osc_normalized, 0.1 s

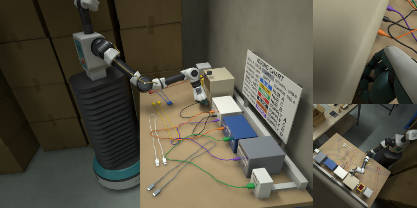R 466 -623 871, 44 8 -90, -49 -81 -31, 1, tips 17 34 106, 19 57 107, 7 45 63, -10 43 56, -22 42 51. Base. Camera -416 -1487 1658, 42 73 -53, 83 -55 -10

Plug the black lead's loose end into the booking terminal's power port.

[0.000, 0.000, 0.000, 0.000, 0.000, 0.000, 1.00, 0.005, 0.019, -0.006, 0.005, -0.019, -0.006, 0.000, 0.000, 0.000, 0.000, 0.000, 0.000, 0.000, 0.000, 0.000, 0.000, 0.000, 0.000]
